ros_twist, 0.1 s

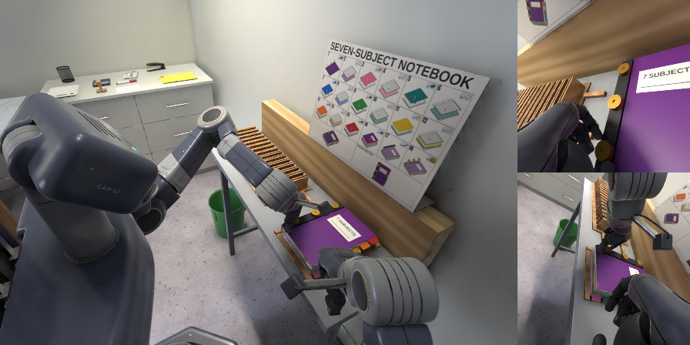R 368 -147 115, 0 0 -100, 46 89 0, 19, tips 17 24 106, 17 70 108, 6 44 74, -10 41 66, -21 39 60. L 452 77 44, 0 0 -100, -80 -60 -1, 18, tips 17 -24 106, 17 -70 108, 6 -44 74, -10 -40 66, -21 -39 59. Base. Camera 133 -320 594, 37 71 -60, 88 -47 -1

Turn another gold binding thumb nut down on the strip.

right_twist: {linear: {x: 0.000, y: 0.000, z: 0.000}, angular: {x: 0.00, y: 0.00, z: 0.00}}
right_gripper: {position: 0.018}
right_thumb: {thumb_x: 0.000, thumb_y: 0.000, thumb_z: 0.000}
right_index: {index_x: 0.000, index_y: 0.000, index_z: 0.000}
right_middle: {middle_x: 0.000, middle_y: 0.000, middle_z: 0.000}
right_ring: {ring_x: 0.000, ring_y: 0.000, ring_z: 0.000}
right_little: {little_x: 0.000, little_y: 0.000, little_z: 0.000}
left_twist: {linear: {x: 0.000, y: 0.000, z: 0.000}, angular: {x: 0.00, y: 0.00, z: 0.00}}
left_gripper: {position: 0.013}
left_thumb: {thumb_x: 0.000, thumb_y: -0.051, thumb_z: 0.010}
left_index: {index_x: 0.004, index_y: 0.051, index_z: -0.001}
left_middle: {middle_x: 0.000, middle_y: 0.000, middle_z: 0.000}
left_ring: {ring_x: 0.000, ring_y: 0.000, ring_z: 0.000}
left_little: {little_x: 0.000, little_y: 0.000, little_z: 0.000}
cmd_vel: {linear: {x: 0.000, y: 0.000}, angular: {z: 0.00}}
